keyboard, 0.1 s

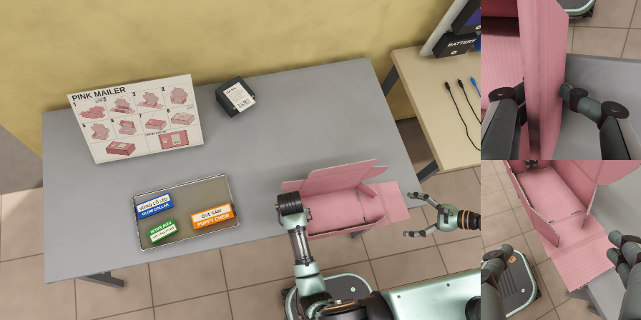R 584 1274 321, -74 61 26, 25 -11 96, 115, tips 0 -68 146, 12 64 147, -12 65 147. L 214 1359 323, 24 97 2, -95 23 -20, 2, tips 0 5 141, 12 -14 147, -12 -14 147. Base. Camera 2185, 1 93 38, 100 -1 0

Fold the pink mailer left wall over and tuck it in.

R> x7 thumb 0 2 1 index 0 -2 1 middle 0 -1 1 L> x2 thumb 0 3 3 index 0 3 -2 middle 0 3 -2
